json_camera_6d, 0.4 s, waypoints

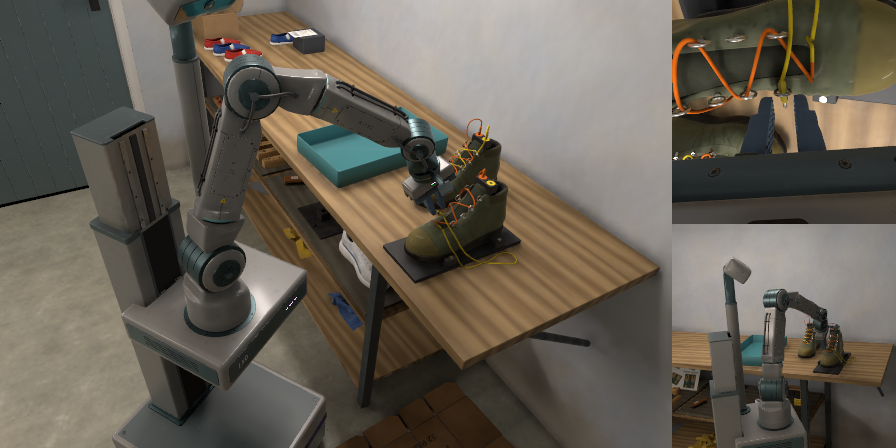R 241 -42 1194, 34 59 74, -81 58 -9, 17. Base. Camera 820, 4 -78 -62
{"arm": {"position": [0.241, -0.042, 1.194], "rotation": [0.476, 0.568, -0.672, -0.813, 0.576, -0.089], "gripper": 0.017}, "base": [0.000, 0.000, 0.000]}

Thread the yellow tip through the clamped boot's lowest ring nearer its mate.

{"arm": {"position": [0.242, -0.039, 1.200], "rotation": [0.473, 0.561, -0.679, -0.813, 0.575, -0.090], "gripper": 0.000}, "base": [0.000, 0.000, 0.000]}
